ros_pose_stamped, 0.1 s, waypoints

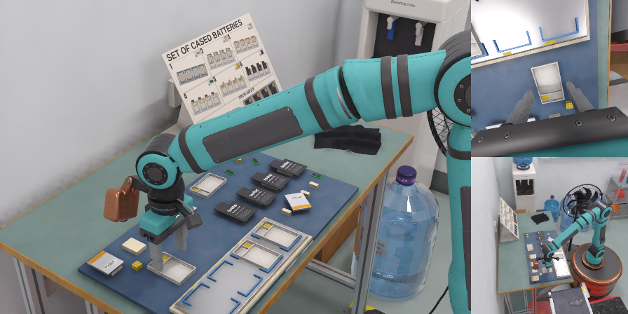R 650 207 55, 0 1 -100, 2 100 1, 63. Camera 34 904 863, 47 -71 -53, -84 -55 0
pose: {position: {x: 0.6501, y: 0.2072, z: 0.0548}, orientation: {x: -0.009, y: -1.000, z: -0.003, w: 0.001}}
gripper: {position: 0.0635}

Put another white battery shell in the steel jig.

pose: {position: {x: 0.6488, y: 0.2073, z: 0.0321}, orientation: {x: -0.003, y: -1.000, z: -0.003, w: -0.001}}
